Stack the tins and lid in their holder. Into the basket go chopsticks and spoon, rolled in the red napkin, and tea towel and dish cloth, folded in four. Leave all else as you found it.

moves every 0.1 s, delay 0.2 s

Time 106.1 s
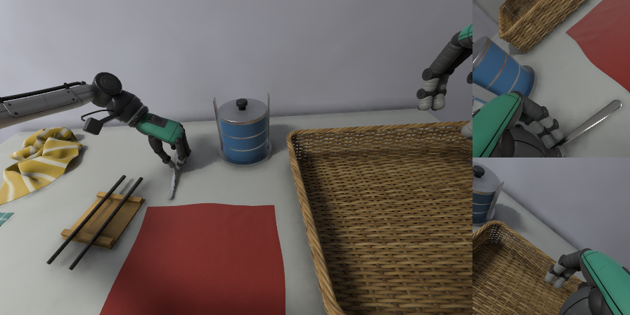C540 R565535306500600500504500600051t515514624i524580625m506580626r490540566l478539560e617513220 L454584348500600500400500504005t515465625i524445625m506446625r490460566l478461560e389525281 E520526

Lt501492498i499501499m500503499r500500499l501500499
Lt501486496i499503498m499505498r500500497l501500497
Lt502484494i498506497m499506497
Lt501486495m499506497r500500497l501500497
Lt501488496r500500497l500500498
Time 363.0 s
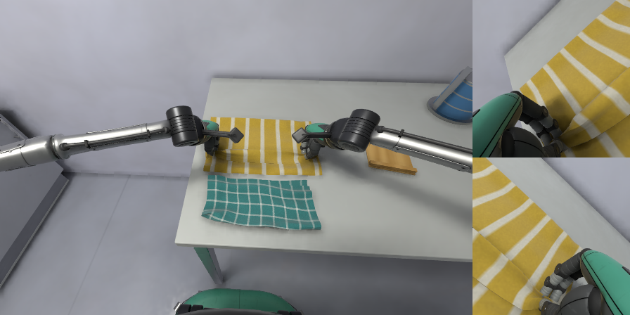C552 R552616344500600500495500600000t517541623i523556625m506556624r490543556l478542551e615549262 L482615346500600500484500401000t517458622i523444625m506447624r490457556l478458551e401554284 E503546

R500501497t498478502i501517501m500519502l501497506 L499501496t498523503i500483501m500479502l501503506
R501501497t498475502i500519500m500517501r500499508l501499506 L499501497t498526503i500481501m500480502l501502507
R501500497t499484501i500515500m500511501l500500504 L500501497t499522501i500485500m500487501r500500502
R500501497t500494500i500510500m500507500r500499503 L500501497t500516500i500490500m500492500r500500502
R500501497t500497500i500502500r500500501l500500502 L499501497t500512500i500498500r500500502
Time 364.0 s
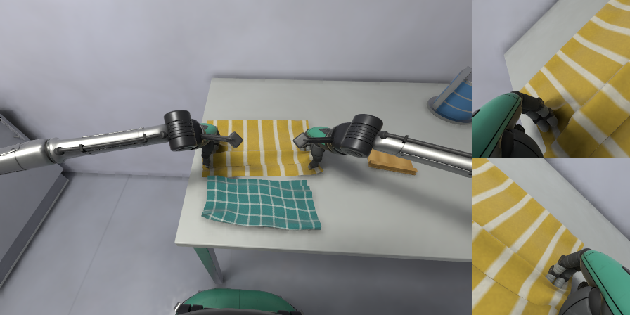C552 R552616340500600500495500600045t515518624i524577625m506579625r490540566l479539560e616549260 L482615343500600500484500401049t515486624i523422625m506422625r490459566l479461559e400554283 E503546

R500501497t501510499i500496499m500495499r500500497l501500497 L500502497t501484497i499507499m500508499r500500497l501499497
R500501496t501512498i500494499m500493499 L500501497t500495499i500504499r500500497l501500497
R500501496t501508499r500500497l501501497 L500500497t499503501l500500498
Rt500502500i500498500r500500497l501500497 Lt499505502i501501501m500501501r500500497l500500498
Rt499499501r500500497l500500498 Lt500505502i500500501m500500501
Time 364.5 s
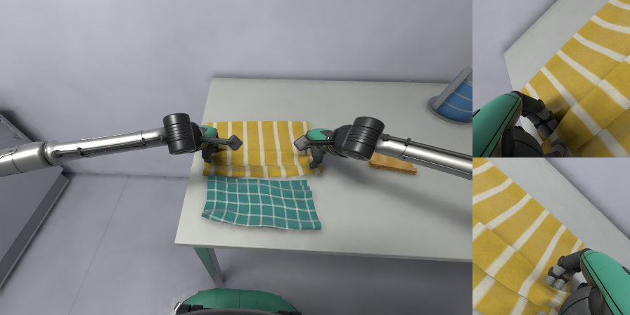C552 R552616338500600500495500600030t516528623i524572625m506573624r490540563l479539557e616549259 L481616341500600500484500401020t516465622i523430624m506432624r490460560l479461555e399554282 E503546

Rt499498501l500501498 Lr499499499l500499499
Rt499498501r499501499l500501500 Lt500502501r499499501l500499501
Rt500498501m500500501r500501501 Lr500499502l500500502
Rl500500502 Lr500500503
R500500500r500500502l500499502 Lt500502500l500500502
R500497501m500499500l500499502 Lr500500502
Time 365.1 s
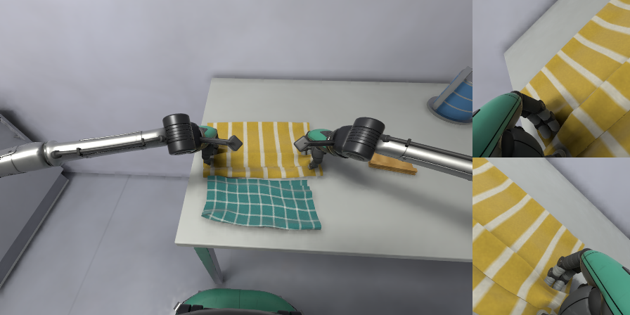C552 R552616338500600500495500600030t515527624i524572625m506572625r490541561l479540555e617549259 L481616341500600500484500401023t515470624i523430625m506432625r490459561l478460555e399554282 E503546

R500493502r500500502 Lr500500502l501500502
R500489503499500500500t500499500l500500501 Lt500502501
R500488504t500494500i500502501m500502500r500499503l500500502
R499490507499500500500t500491500i500504501m500505500r500500502 Lr500500501
R499493509499500500500t500493500r500500502 L499501500499500500500l500500501
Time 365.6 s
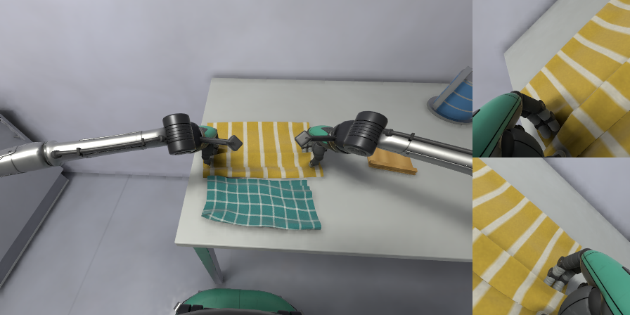C552 R552612339500600499495501600033t515525624i524572625m506572625r490541564l478539558e617548259 L481616341500600500484500401024t515471624i523430625m506432624r490459564l479460557e399554282 E503546

R499497512499500499500l501500501
R499501513498500500500 L500501500499500500500
R500505510 L500501500498500500500
R500508505 L500501500498500501500r500501501
R500510501500500499500 L500502500498500501500
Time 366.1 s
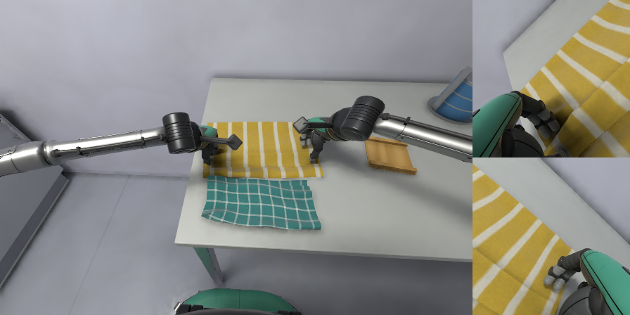C552 R552612345500600496495504600043t515518624i524576626m506576625r490541566l479539559e614548263 L481616341500600498484498401025t515471624i523430625m506432625r490459564l479460558e399554282 E503546

R500510500
R499508500e499500502 L499502500498500500500
R500506500
R500503500
R500503499499500500500i500501500
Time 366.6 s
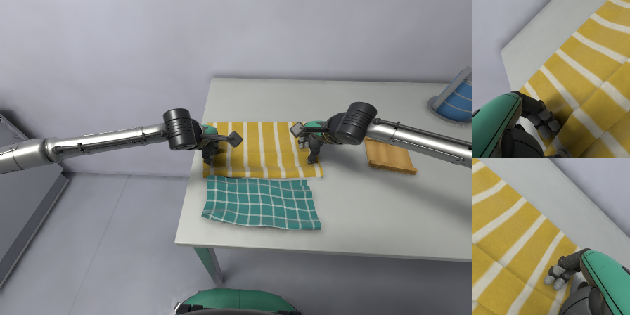C552 R552616345501600496495504600043t515518624i523575626m506576625r490541566l479539559e613549264 L481615341500600496484496401025t515472624i523430625m506432624r490460565l479460558e400553283 E503546

Rm500500501
Ri501501500
Rt500497500i501505500m500503501 Lt500501500m500499501
Rt500491500i501512500m500510501 Lt500506500i501495500m500494501l500501501
Rt500486500i500519499m500518500 Lt500515501i501489501m500487501
Rt500489500i500518499m500519500 Lt500519500i500485500m500483500r500500501
R501503500i500513499m500516500 Li500486500m500484500
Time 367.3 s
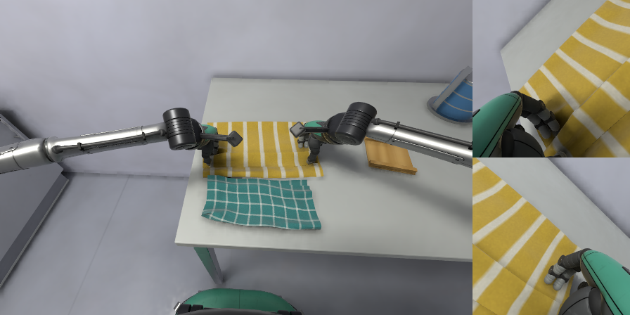C552 R552616345501600496495504600054t515512624i524582625m506580625r490541566l479539559e613549265 L481615341500600496484496401031t515475624i523428625m506430625r490460565l479461559e400553283 E503546

Ri499500500m500510500 Li500489499m500488500
Ri500494501 Li500493500m500492501
Rm500503500 Lm501494501
Rm500501501
Ri500498500m500499501
